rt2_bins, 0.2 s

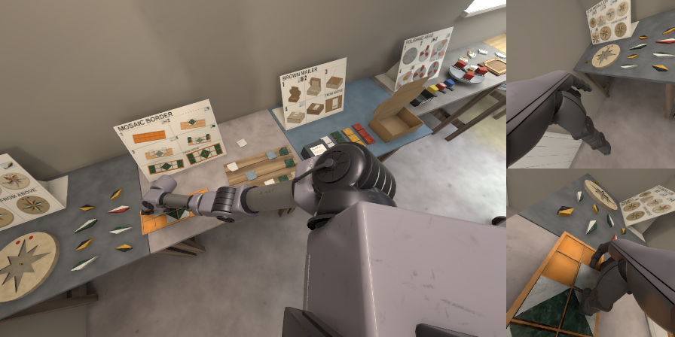R 655 -210 7, 0 0 -100, 91 42 0, 26, tips 15 19 109, 23 75 110, 5 45 63, -12 43 56, -28 40 51. L 563 266 289, 0 0 -100, -100 0 0, 72, tips 15 12 123, 26 -105 125, 5 -44 74, -11 -40 66, -27 -38 60. Base. Head -78 61. Camera 173 -64 848, 10 -47 -88, -98 -20 0

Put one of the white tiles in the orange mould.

0 128 128 129 128 128 128 184 126 125 129 128 131 129 128 128 128 128 128 128 128 128 128 128 128 128 128 128 128 65 128 128 128 128 128 128 128 128 128 128 128 128 128 128 128 128 128 128 128 128
